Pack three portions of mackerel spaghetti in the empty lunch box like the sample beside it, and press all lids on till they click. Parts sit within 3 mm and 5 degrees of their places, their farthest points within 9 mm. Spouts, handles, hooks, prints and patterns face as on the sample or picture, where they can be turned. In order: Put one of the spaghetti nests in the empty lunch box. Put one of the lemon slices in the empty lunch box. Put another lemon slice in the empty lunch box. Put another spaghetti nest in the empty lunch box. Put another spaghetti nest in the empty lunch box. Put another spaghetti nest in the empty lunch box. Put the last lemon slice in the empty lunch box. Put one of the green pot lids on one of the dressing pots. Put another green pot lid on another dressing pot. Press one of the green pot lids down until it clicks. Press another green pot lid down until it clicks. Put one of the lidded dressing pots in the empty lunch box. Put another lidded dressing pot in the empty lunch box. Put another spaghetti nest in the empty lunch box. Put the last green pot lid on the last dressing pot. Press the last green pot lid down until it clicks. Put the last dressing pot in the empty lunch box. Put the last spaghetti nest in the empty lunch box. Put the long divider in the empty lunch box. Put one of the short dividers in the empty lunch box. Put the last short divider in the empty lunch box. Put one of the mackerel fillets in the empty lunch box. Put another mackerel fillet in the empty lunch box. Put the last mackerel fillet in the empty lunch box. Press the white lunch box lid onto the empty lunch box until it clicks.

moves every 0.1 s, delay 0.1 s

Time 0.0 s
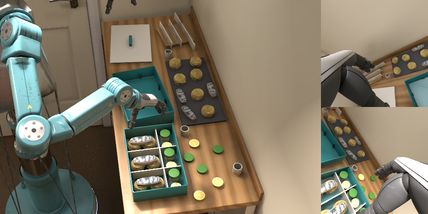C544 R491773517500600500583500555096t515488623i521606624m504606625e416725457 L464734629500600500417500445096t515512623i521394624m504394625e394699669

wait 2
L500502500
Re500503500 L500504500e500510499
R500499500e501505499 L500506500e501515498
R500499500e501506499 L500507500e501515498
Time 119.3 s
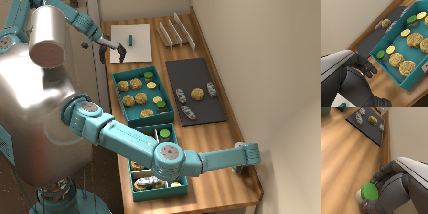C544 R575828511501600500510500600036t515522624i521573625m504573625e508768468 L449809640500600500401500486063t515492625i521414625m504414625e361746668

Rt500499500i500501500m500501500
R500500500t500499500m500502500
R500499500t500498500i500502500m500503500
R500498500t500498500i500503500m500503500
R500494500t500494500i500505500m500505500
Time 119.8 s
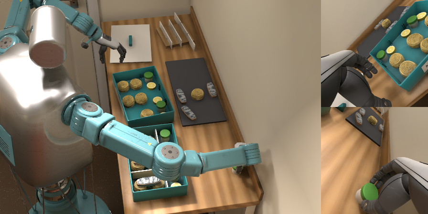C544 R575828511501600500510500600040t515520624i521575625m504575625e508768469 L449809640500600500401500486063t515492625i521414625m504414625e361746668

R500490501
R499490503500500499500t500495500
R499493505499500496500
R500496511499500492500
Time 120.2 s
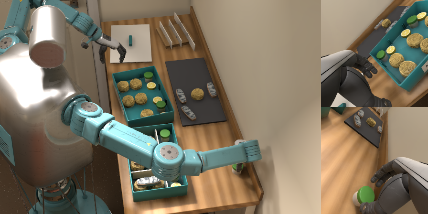C544 R575824512502600500510500600049t515515624i521579625m504579625e508767468 L449809640500600500401500486063t515492625i521414625m504414625e361746668

R500499516499500488500
R499502516499500488500
R499503512499500491500
R500502507
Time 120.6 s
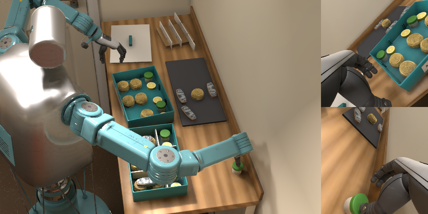C544 R575824517518598498510500600050t515514624i521579625m504579625e505766463 L449809640500600500401500486063t515492625i521414625m504414625e361746668

R500501503500500498500
hold
hold
hold
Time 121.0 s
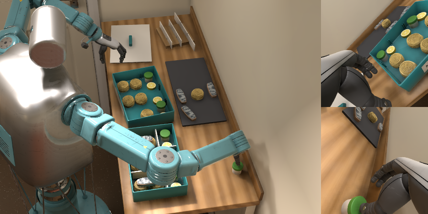C544 R575824519521598498510500599050t515514624i521579625m504579625e505766462 L449809640500600500401500486063t515492625i521414625m504414625e361746668

R500502499
R500505499
R500506500
R500506500
R500509500
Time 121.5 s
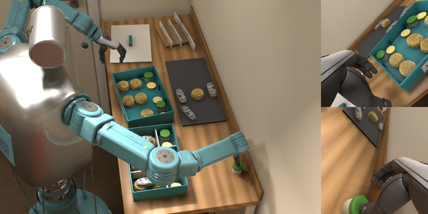C544 R575825519521598498510500599051t515514624i521579625m504579625e505766462 L449809640500600500401500486063t515492625i521414625m504414625e361746668

R500511500t501500501
R500512500
R500514499
R501517499t503501501
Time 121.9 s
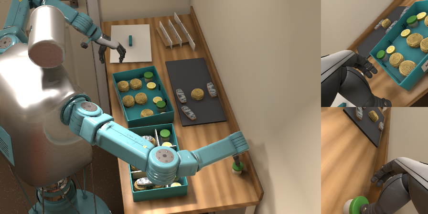C544 R575826519522598497511500599052t513513624i521579625m504579625e505766462 L449809640500600500401500486063t515492625i521414625m504414625e361746668

R501519499
R503502500500500500500t504501501
R502502499501499501500
Rt504501501
